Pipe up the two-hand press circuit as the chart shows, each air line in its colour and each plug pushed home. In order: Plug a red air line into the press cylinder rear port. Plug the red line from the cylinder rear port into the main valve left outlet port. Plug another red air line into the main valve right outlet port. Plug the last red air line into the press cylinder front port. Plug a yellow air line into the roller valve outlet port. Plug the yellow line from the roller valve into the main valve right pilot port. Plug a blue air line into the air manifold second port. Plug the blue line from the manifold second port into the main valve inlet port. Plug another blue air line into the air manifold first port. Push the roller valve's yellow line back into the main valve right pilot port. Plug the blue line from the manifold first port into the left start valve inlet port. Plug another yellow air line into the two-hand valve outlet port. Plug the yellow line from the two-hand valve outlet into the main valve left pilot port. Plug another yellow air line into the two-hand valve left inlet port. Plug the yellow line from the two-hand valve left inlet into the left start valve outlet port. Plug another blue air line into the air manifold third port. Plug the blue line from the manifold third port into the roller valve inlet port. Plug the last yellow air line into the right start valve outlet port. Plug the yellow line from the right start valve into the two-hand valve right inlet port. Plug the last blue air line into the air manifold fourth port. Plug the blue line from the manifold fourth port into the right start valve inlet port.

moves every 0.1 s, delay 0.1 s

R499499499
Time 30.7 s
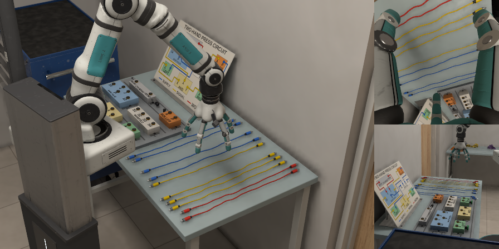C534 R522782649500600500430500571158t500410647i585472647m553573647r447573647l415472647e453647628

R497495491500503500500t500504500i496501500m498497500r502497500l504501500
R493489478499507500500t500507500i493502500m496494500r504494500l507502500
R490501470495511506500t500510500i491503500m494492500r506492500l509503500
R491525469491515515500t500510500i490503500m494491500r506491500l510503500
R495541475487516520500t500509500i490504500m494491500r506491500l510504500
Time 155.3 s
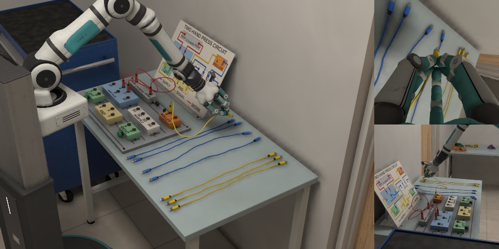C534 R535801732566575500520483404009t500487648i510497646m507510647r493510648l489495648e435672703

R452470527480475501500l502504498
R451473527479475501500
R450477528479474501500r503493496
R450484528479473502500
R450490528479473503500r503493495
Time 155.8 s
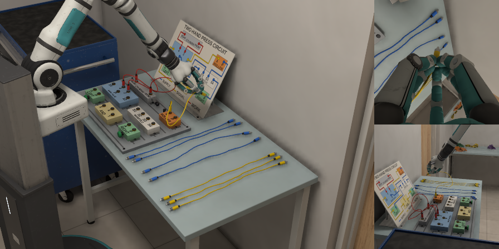C534 R508787748565576503560451437009t500487648i510497646m507510648r493510648l490496647e416659706

R451495528479473503500r504492495l502505498
R451498528479472503500
R451500528480472503500
R451500528481472503500r504491495
R451499527481471503500
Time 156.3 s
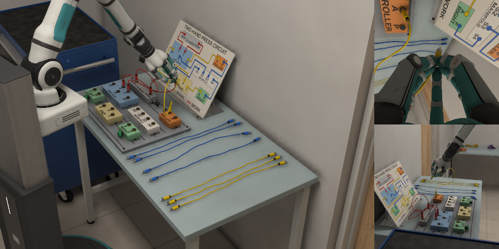C534 R481785764559581504581441498009t500487648i510497646m507510648r493510647l490496647e404655710

R450500527481471503500
R450500528482471502500r504490494l501506499
R449499529483470502500
R448500529484470503500
R449505529484471503500r505489494
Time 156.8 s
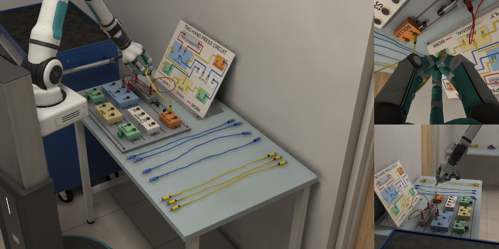C534 R452785780553585507565454560009t500487648i510497646m507510648r493510647l490496647e393654715

R455518526484473503500r505489493l501506498
R463532522483476504500r505488493
R477539514484482505500
R489540506487487504500l501507498
R495535502491493503500r505488493
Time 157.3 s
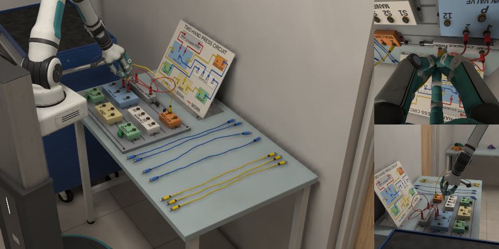C534 R433800792545590501534482592009t500487648i510497646m507510648r493510647l490496646e390665731

R497526500495497502500
R498513499
Rr505487492
Rr506487492l501508499
hold
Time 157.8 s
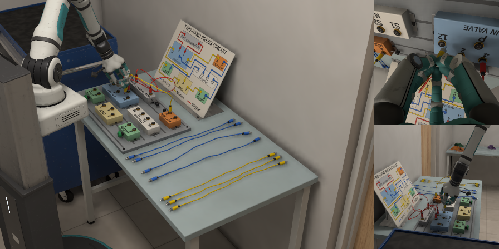C534 R431810792543590497530489595008t500487648i510497646m507510648r493510647l490496646e391670736

hold
Rr506486492
R501499498l500508498
hold
R501498498i499500500
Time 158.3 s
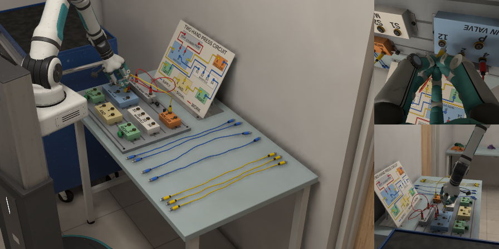C534 R432810792543590497530489595007t500487648i510497646m508510648r494508646l490496647e391670736

Rl501509497
hold
hold
Rl501510497
R500500498500500499500r505489493
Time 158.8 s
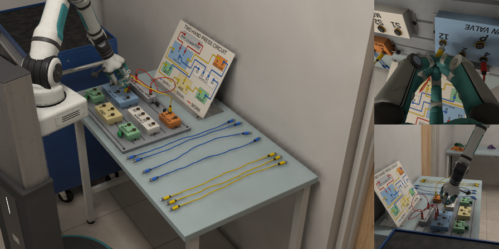C534 R432810792543590497530489595007t500487648i510497647m507510648r494507646l490495647e391670736

R498502498500500494500l502510497
R496503498500499489500l502511497
R496504499501499486500r505490493
R497504499502499486500
R497504499502499486500l502511497
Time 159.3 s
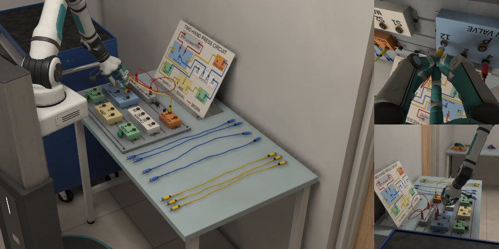C534 R431811792557582498526484595007t500487648i510497647m507510648r494508646l490496647e386674740

R497505498501500487500l502511497
R501506500501500492500
R505506501l502511497
R504505499500500499500l502512497
R500503498
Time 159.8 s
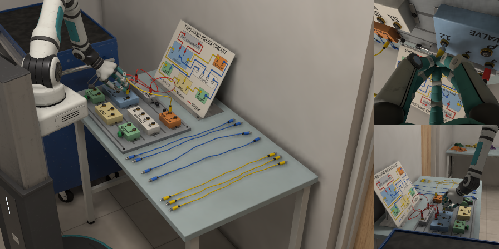C534 R432814793569573500523479595008t500487648i510497647m507510648r494508646l490496647e384679745

R498502498
Rr505489493
Rl503511496
R500501498r506489493
R500501498500500502500
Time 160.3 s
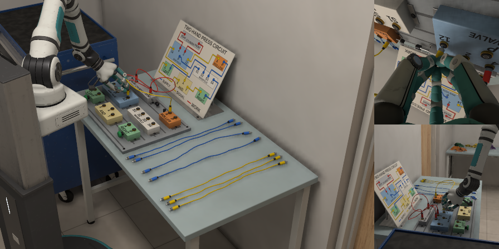C534 R432815793569572500523478595008t500487648i510497647m507510648r493509647l490497647e383680745

R500500498500500508500
R501499497500500514500
R502498497500500517500
R501499497500500517500
R501500498500500517500l504510495
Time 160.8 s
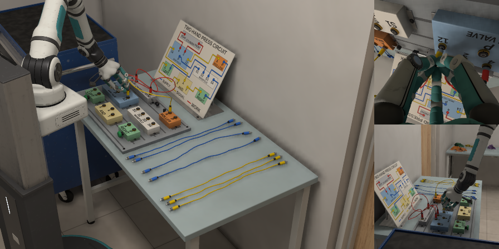C534 R432815792554584500527483595008t500487648i510497647m507510648r494509647l490497647e389674740

R501500498500500517500
R501503498500500511500
R500506498r506489494
R499508498
R500509498
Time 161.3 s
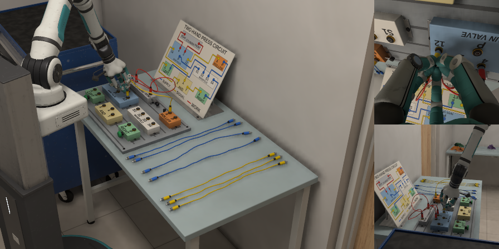C534 R431815792538592500529488595007t500487648i510497647m507510648r494508646l490497646e393673738

R500510497
R500508497l504511496
hold
hold
R500503497
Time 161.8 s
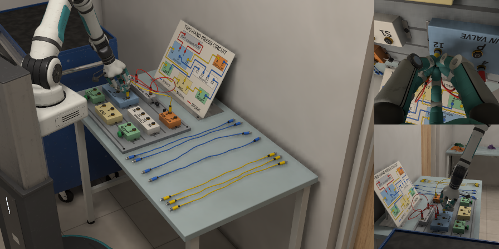C534 R431816793539592500529488595008t500487648i510497647m507510648r493508646l489496646e393673738

R500499498l505511496
R500497498r507489494
R500496498l505512496
hold
Rr506490494
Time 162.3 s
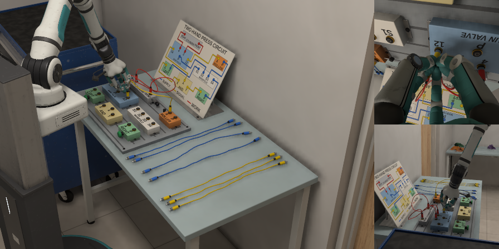C534 R431815792538593499530489595007t500487648i510497647m507510648r494508647l490497647e393672737

hold
Rr506490493
hold
Rt500499499i503499500m500501499r503493494l501510495
R500501499t500496499i506498500m502503499r500497494l496509495
Rt500492499i509497500m504506499r497501494l491507495
R500500499t500492499i509497500m505507499r495504495l488506495
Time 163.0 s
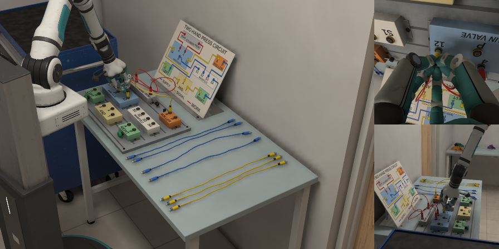C534 R431815792537593499530489595011t500485647i513496646m509512647r494509645l489497645e393673738

Rt500494500r494505498l488504497
Rt500497500r494507503l489503499
R499498499r495506505l492500501
R498499499r497506505l495498503
R497499498r497505504l498496503
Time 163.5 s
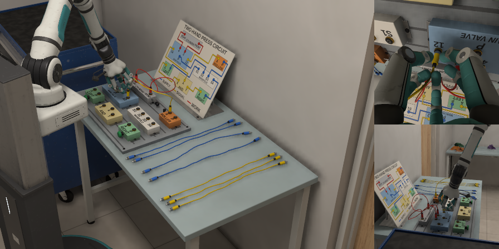C534 R431815793537593499529489595027t500478647i521493646m513518646r488516644l475501642e393672738

R496499498r499502502l499495504
R497499499r500500501l503495503
Rl505496502
hold
hold
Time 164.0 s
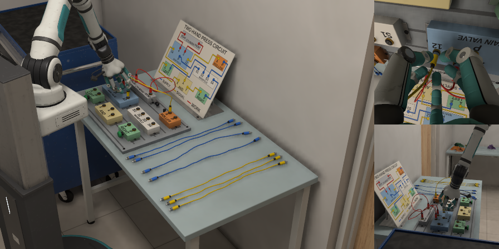C534 R430815793537593499529489595029t500478647i521493646m513518646r487518647l476494647e393672738

hold
R505481500503501499500
R511461502507501498500
R516446501513496497500
R519443496517491495500
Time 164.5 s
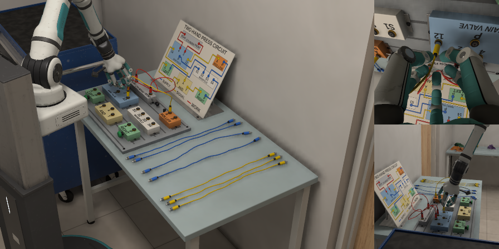C534 R433804794539592507529481594029t500478647i521493646m513518646r487518647l478493647e392663728

R522451478516490497500
R524465460514491501500
R524481446511492506500
R522494437508494510500
R520499438508496510500
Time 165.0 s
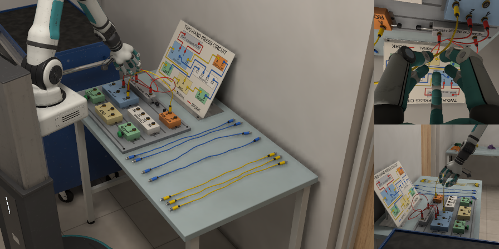C534 R445785776533587537515457589029t500478647i521493646m513518646r487518647l478493647e394647699

R519500443508498509500
R517501449508499510500
R516501453507500512500
R515502454505501513500
R515506455502500515500
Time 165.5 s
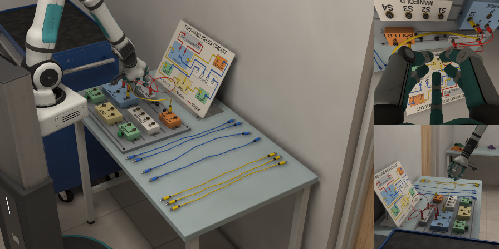C534 R454785747514585551523447582029t500478647i521493646m513518646r487518647l478493647e400646686

R516509456499498518500
R516514457496496519500
R516520458492492520500
R516525459488488521500
R515531459483484521500
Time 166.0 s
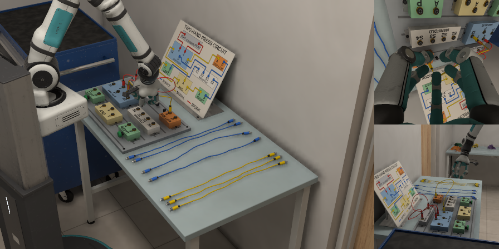C534 R461793723479587544532463587029t500478647i521493646m513518646r487518647l478493647e423655682

R510535463479481520500
R504538470477479518500
R498539477477477516500
R492539484478477514500
R490536489481481511500
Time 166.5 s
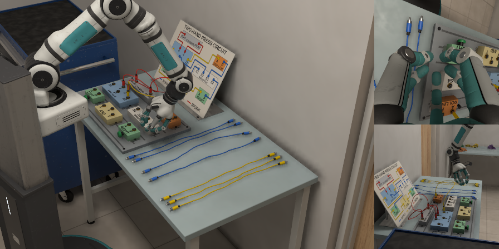C534 R463812703440580495501507600029t500478647i521493646m513518646r487518647l478493647e447681693

R490531492488489507500
R492523494495495504500
R495511497
R498502500
hold
